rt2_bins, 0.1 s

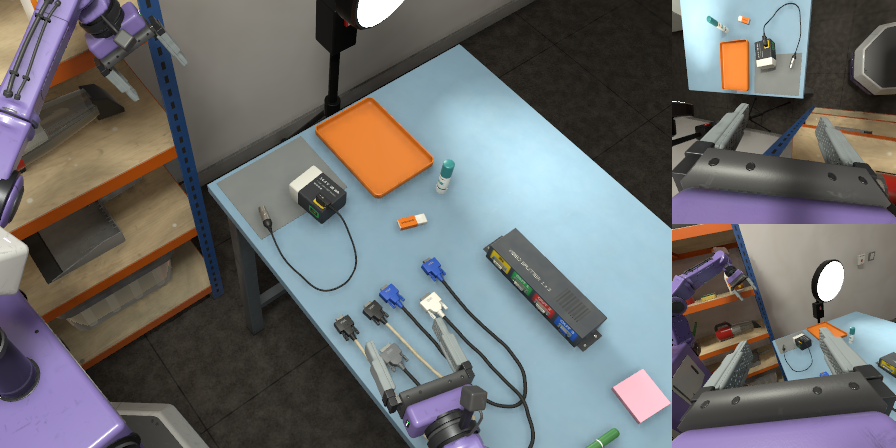R 476 -379 1128, 38 92 -7, 92 -39 -4, 94. L 513 248 1136, 31 -31 -90, -89 23 -39, 94. Camera 129 -545 2024, 39 35 -85, 72 -69 4

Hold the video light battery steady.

0 128 128 128 128 128 128 0 131 123 129 132 123 115 0
